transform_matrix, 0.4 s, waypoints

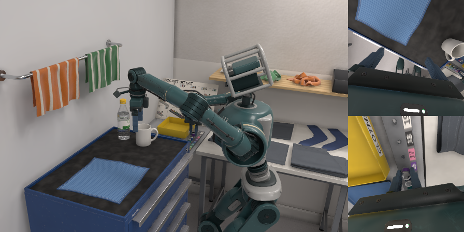R 259 -503 47, 0 0 -100, -96 29 0, 22. L 493 156 384, 0 0 -100, 0 -100 0, 110. Base. Camera 254 1513 973, 6 -93 -37, -100 -7 2
right matrix: -0.291 -0.957 0.003 0.259 -0.957 0.291 0.003 -0.503 -0.004 -0.002 -1.000 0.047; gripper: 0.022
left matrix: 1.000 0.000 0.001 0.493 0.000 -1.000 0.000 0.156 0.001 0.000 -1.000 0.384; gripper: 0.110
base: 0.000 0.000 0.000

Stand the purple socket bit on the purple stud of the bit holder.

right matrix: -0.299 -0.954 0.003 0.259 -0.954 0.299 0.003 -0.502 -0.003 -0.002 -1.000 0.033; gripper: 0.000
